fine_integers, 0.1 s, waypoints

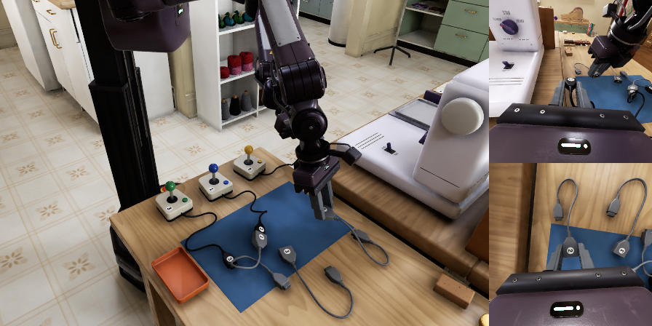R 542 -491 58, 27 -15 -95, -52 -85 -1, 29. L 536 -331 108, 57 -77 -29, -81 -59 0, 21. Camera 423 -1068 604, -8 80 -60, 99 10 1
54158,-49080,5768,29177,-8265,4746,2915,53569,-33100,10767,19278,-9797,14397,2069

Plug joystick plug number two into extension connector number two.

56658,-42762,8463,28367,-12080,2520,0,53583,-33166,10733,19215,-9909,14405,0
